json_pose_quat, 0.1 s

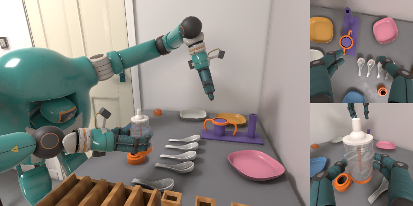R 473 122 124, 21 94 -26, 98 -21 0, 55, tips 0 -39 145, 12 33 146, -12 33 146. L 536 411 209, 25 15 -96, 52 -85 1, 84, tips 0 51 146, 12 -50 147, -12 -50 147. Base. Camera 856 -184 368, -69 67 -28, 71 70 -5
{"right": {"position": [0.473, 0.122, 0.124], "rotation": [0.381, -0.617, -0.497, -0.476], "gripper": 0.055, "thumb": [0.000, -0.039, 0.145], "index": [0.012, 0.033, 0.146], "middle": [-0.012, 0.033, 0.146]}, "left": {"position": [0.536, 0.411, 0.209], "rotation": [0.038, -0.951, -0.270, -0.144], "gripper": 0.084, "thumb": [0.000, 0.051, 0.146], "index": [0.012, -0.050, 0.147], "middle": [-0.012, -0.050, 0.147]}, "base": [0.000, 0.000, 0.000]}

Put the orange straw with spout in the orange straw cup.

{"right": {"position": [0.454, 0.112, 0.117], "rotation": [0.409, -0.590, -0.531, -0.450], "gripper": 0.040, "thumb": [0.000, -0.004, 0.135], "index": [0.012, 0.005, 0.137], "middle": [-0.012, 0.006, 0.138]}, "left": {"position": [0.526, 0.452, 0.184], "rotation": [0.047, -0.935, -0.320, -0.146]}}
